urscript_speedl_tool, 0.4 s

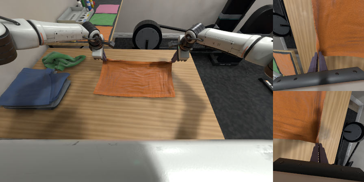R 253 468 551, 1 91 42, 2 -42 91, 3. L -221 468 564, -8 91 42, -2 42 -91, 6. Base. Head 0 57. Camera 1328, 0 84 54, 100 0 0

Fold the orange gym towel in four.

speedl(in_tool([0.000, 0.007, 0.018, -0.05, -0.01, 0.02]), a=5) # right
rq_move(243) # right
speedl(in_tool([0.000, -0.008, 0.020, 0.05, -0.01, 0.00]), a=5) # left
rq_move(252) # left
set_base([0.000, 0.000, 0.000])
set_head([0.00, 0.00])
